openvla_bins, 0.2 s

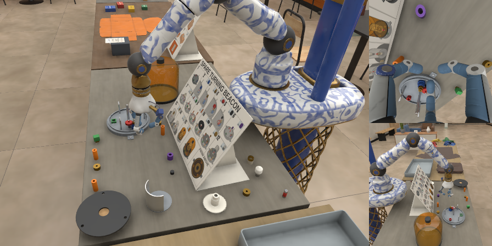R -147 19 1021, -3 80 60, -96 14 -24, 34, tips 0 -25 133, 22 12 133, -21 13 132. Base. Camera 722, 4 -80 -60

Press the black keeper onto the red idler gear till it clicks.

148 149 112 126 171 161 61 128 128 128 128 128 128 128 128 128 128 128 128
